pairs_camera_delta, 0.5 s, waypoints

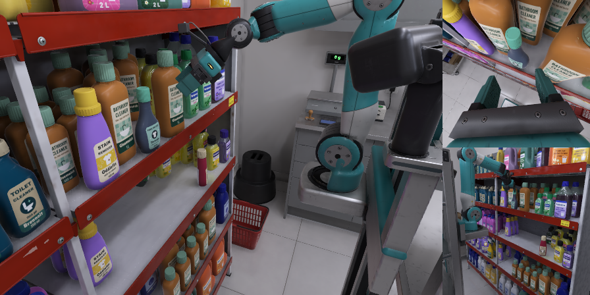R -99 -166 738, -76 62 20, -15 -47 87, 66. Camera 730, 1 -89 -46

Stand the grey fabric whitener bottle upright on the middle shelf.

position x=-19 y=+2 z=-2 rotation rx=-1.0 ry=+0.4 rz=+0.3 grip=-3
